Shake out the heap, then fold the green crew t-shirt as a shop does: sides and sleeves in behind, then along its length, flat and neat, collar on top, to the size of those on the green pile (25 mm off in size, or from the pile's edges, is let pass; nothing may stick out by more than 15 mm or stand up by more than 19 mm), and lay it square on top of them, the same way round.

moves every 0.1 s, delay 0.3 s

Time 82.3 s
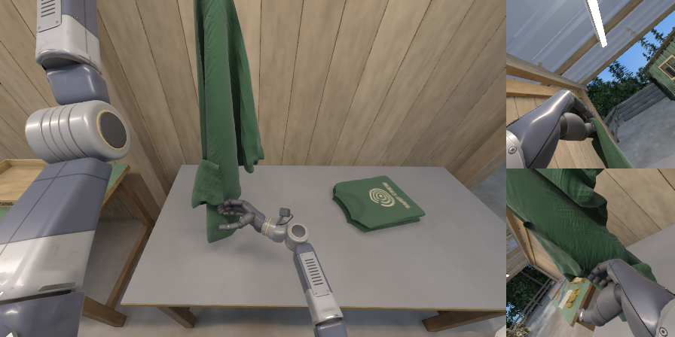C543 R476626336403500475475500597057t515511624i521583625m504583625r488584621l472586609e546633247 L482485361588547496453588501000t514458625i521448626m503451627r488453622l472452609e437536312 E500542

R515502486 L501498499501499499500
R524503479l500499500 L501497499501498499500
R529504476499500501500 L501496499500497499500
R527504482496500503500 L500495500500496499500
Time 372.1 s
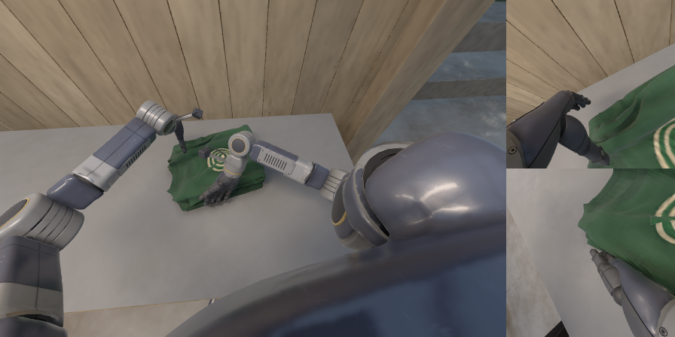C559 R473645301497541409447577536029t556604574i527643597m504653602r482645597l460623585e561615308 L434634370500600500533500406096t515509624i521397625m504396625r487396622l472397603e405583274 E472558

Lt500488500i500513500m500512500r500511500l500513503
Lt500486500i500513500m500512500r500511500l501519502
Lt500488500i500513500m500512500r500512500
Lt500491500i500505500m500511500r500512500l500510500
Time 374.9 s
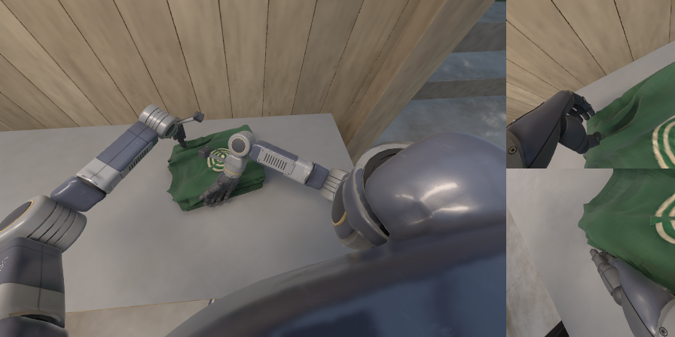C559 R473645301497541409447577536029t556604574i527643597m504653602r482645597l460623585e561615309 L434637369500600500533500406032t515477624i521429625m504430626r487429622l472427609e406584273 E472558

Le500498502
L500500499
L500500499
hold
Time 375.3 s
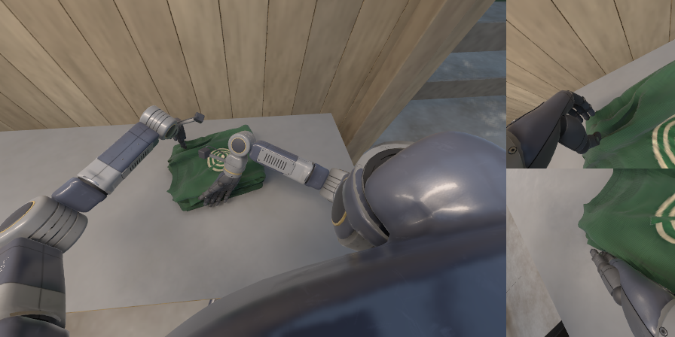C559 R473645301497541409447577536029t556604574i527643597m504653602r482645597l460623585e561615309 L434638369500600500533500406032t515477624i521429625m504430626r487429622l472427609e406585273 E472558

hold
L500499499500499500500
hold
hold
L500502499
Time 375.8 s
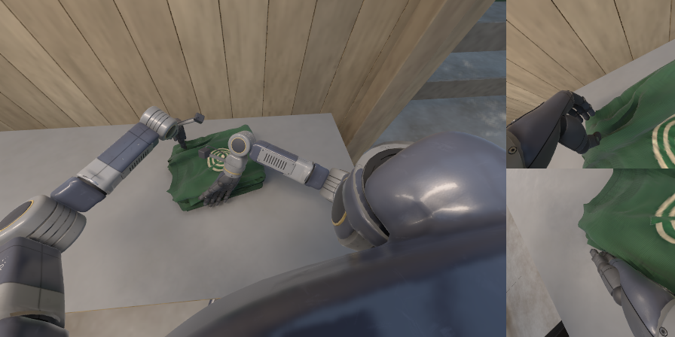C559 R473645301497541409447577536029t556604574i527643597m504653602r482645597l460623585e562615309 L434638369500600500533500406032t515477624i521429625m504430626r487429622l472427609e406584273 E472558

L500504500
L500507501
L500509502
L500510501
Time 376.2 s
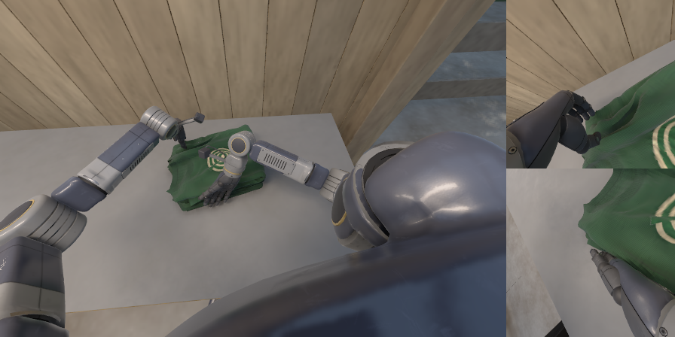C559 R473645301497541409447577536029t556604574i527643597m504653602r482645597l460623585e561615309 L434638369500600500534500406032t515477624i521429625m504430626r487429622l472427609e406584274 E472558

L500510500
L499511499
L500510499
L500508499
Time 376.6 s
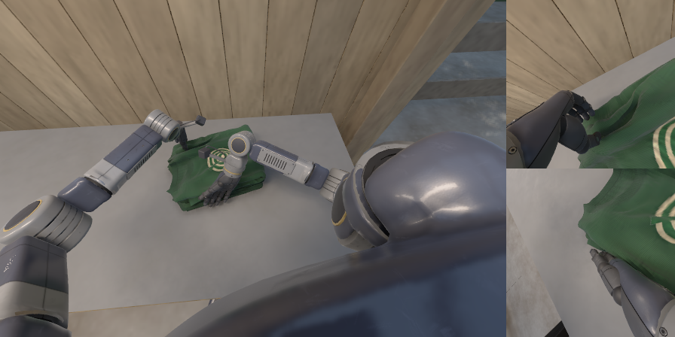C559 R473645301497541409447577536029t556604574i527643597m504653602r482645597l460623585e561615309 L434642370500600500534500406032t515477624i521429625m504430626r487429622l472427609e408586274 E472558

L500505499
hold
L500500498
hold
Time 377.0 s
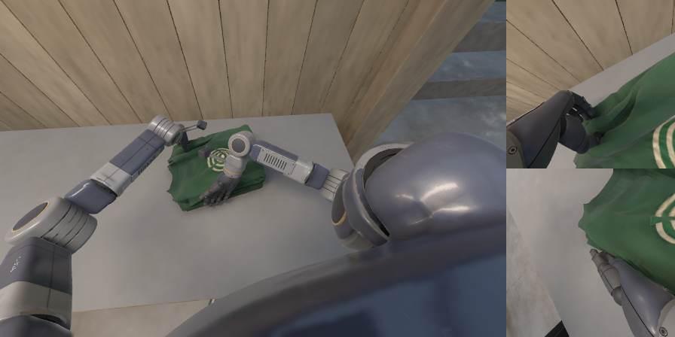C559 R473645301497541409447577536029t556604574i527643597m504653602r482645597l460623585e562615309 L434647370500600500534500406032t515477624i521429625m504430626r487429622l472427609e409588274 E472558

hold
Lt500497501i500503501m500505500r500505500l500504500
Lt500496501r500506500l500505500
Lt500495500i500504500m500506500r500506500l500505500
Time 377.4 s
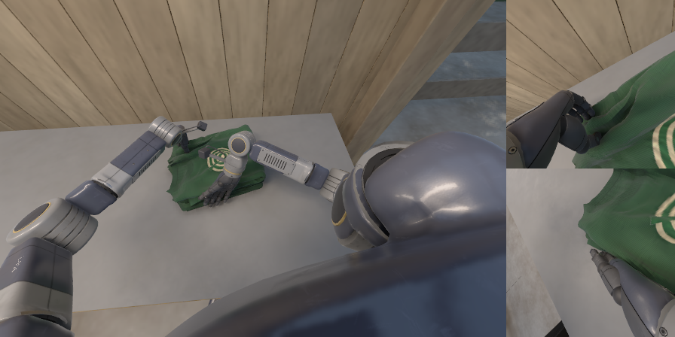C559 R473645301497541409447577536029t556604574i527643597m504653602r482645597l460623585e561615309 L434648370500600500534500406032t515477624i521429625m504430626r487429622l472427609e409588274 E472558

Lt500494500i500507500m500506500r500506500l500505500
Lt500495500m500506500r500506500l500505500
Lt500495500i500506500m500506500r500506500l500506500
Lt500495500i500507500m500506500r500506500l500506500
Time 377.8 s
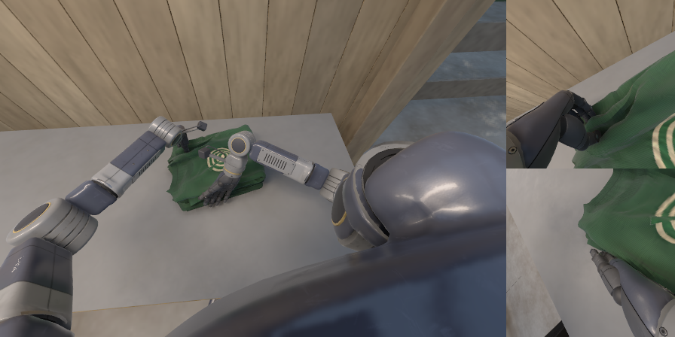C559 R473645301497541409447577536029t556604574i527643597m504653602r482645597l460623585e561615309 L434648370500600500534500406023t515472625i521433626m504436626r487436622l472433609e409588274 E472558

Lt500494500i500506500m500506500r500506500l500506500
Lt500494499i500507499m500506499r500506499l501506500
Lt500493499i500507499m500506499r500506499l501506500
Li500507499m500506499r500506500l500506500
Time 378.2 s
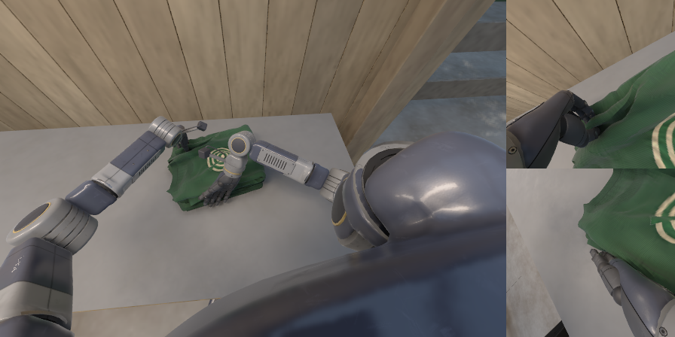C559 R473645301497541409447577536029t556604574i527643597m504653602r482645597l460623585e561615309 L434648370500600500534500406009t515467625i521442626m504443626r487444622l472440609e409588274 E472558

Lt499494499i500506499m500506499r500505500l500506500
Lt499498499i500507498m500506499
Lt500489497i499506498m500504498
Lt502474490i498513495m501507496
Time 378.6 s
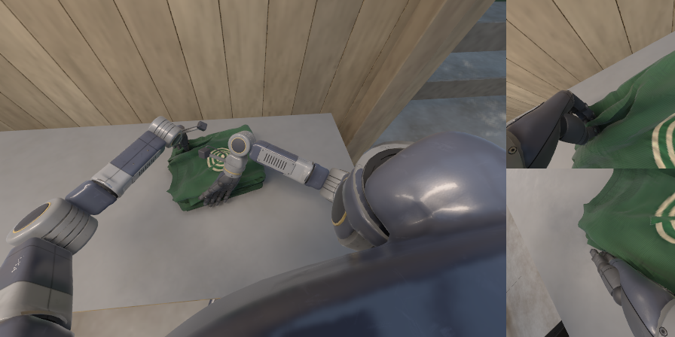C559 R473645301497541409447577536029t556604574i527643597m504653602r482645597l460623585e561615309 L434648370500600500534500406002t516464625i521447626m504448626r487451622l472448610e409588274 E472558

Lt504462482i497519491m501510494
Lt505460479i498522489m502512493
Lt505460479
hold
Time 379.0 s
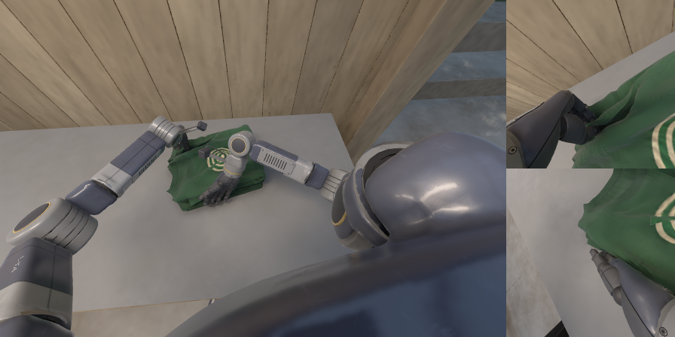C559 R473645301497541409447577536029t556604574i527643597m504653602r482645597l460623585e561615309 L434648370500600500534500406000t515463625i521448626m503449626r487453621l472451610e409588274 E472558

hold
L500499500i498523489
hold
hold
hold
